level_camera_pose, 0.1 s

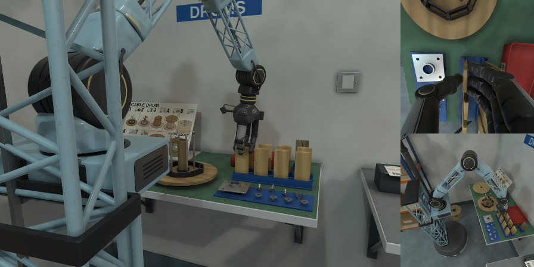R 162 278 1102, -7 99 10, 39 -6 92, 9, tips 0 -21 176, 30 9 178, 0 11 178, -30 9 178. Base. Camera 1231, 0 20 98, 100 1 0
R541570526493599510539494592009t500500500i500500500m500500500r500500500 B500500500

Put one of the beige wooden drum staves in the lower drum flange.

R540565526493599510540494591000t500525488i500492495m500487495r500491495
